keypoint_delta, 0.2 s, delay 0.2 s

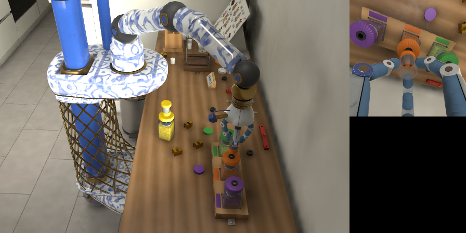R 205 745 791, 1 100 0, 23 0 97, 27, tips 0 -23 146, 20 11 146, -16 10 146. Base. Camera 943, 1 63 77, 100 -1 0

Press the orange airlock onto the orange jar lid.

R499514502504500514497500484t500508497i489493495m509495496 B500500500
